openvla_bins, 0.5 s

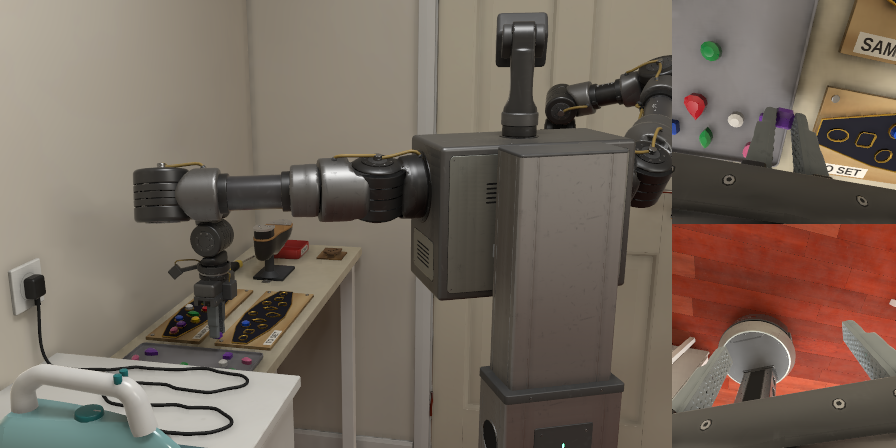R 558 -25 1926, 1 97 25, 98 -6 18, 110. L -257 229 1635, 1 97 25, 27 -24 93, 17. Base. Camera 679, -2 -97 -24

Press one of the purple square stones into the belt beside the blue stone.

128 128 128 128 128 128 255 162 112 190 127 121 125 0 128 128 128
